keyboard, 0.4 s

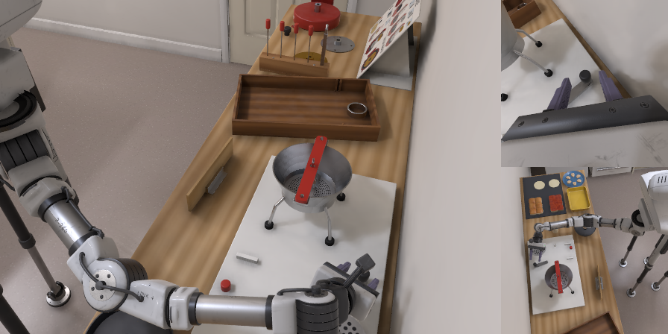R 225 768 490, 52 54 66, 79 0 -62, 52. Base. Camera 1671, 0 69 73, 100 0 0

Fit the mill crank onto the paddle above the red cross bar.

> d2 f4 w3
